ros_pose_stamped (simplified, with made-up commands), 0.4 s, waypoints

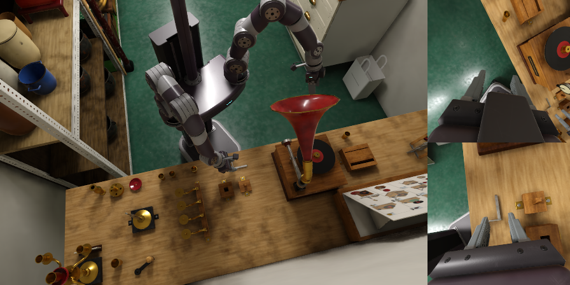R 381 -93 76, 21 45 -87, 92 -40 1, 41. L 367 423 262, 37 5 -93, 43 -90 12, 58. Base. Camera 677 -362 1289, -34 21 -92, 60 79 -5
right_pose: {position: {x: 0.3815, y: -0.0925, z: 0.0757}, orientation: {x: -0.808, y: -0.530, z: -0.220, w: 0.136}}
right_gripper: {position: 0.0414}
left_pose: {position: {x: 0.3672, y: 0.4234, z: 0.2620}, orientation: {x: 0.955, y: 0.228, z: 0.188, w: 0.019}}
left_gripper: {position: 0.0576}
base: {forward: 0.0000, left: 0.0000, turn_left: 0.000}

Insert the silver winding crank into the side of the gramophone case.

right_pose: {position: {x: 0.3895, y: -0.0674, z: 0.0198}, orientation: {x: -0.812, y: -0.522, z: -0.223, w: 0.135}}
left_pose: {position: {x: 0.3675, y: 0.4234, z: 0.2615}, orientation: {x: 0.955, y: 0.228, z: 0.188, w: 0.018}}
